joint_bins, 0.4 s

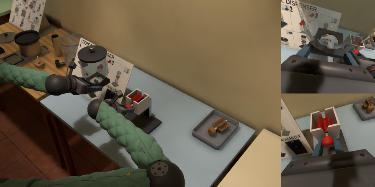R joints -39 109 35 132 -142 72 95, 709 -463 160, 75 -35 -56, -42 -91 0, 32. L joints 91 8 -80 109 -144 84 76, 723 -283 256, 79 -35 -50, -41 -91 0, 90. Torso joints 458. Base. Camera -225 -850 1117, 72 25 -65, 31 -95 -2

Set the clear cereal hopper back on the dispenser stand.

127 128 128 128 127 128 129 47 128 128 128 128 128 128 128 172 128 128 128 128
